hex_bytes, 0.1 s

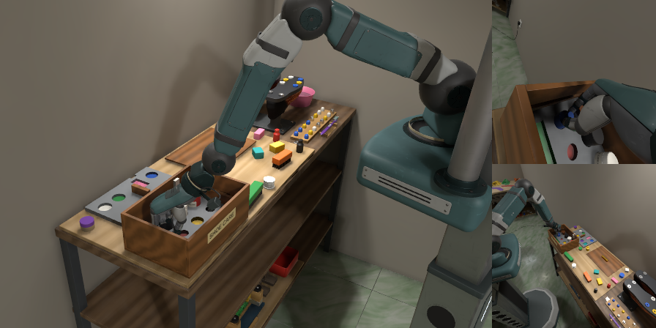R -156 704 870, -3 100 1, -100 -3 -6, 3, tips 16 34 124, 16 59 125, 7 45 62. Base. Camera 774, 2 50 87, 100 -4 0

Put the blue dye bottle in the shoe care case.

7FD7FD7FC800800800FFF7F77C68137F3839815800800800800800800
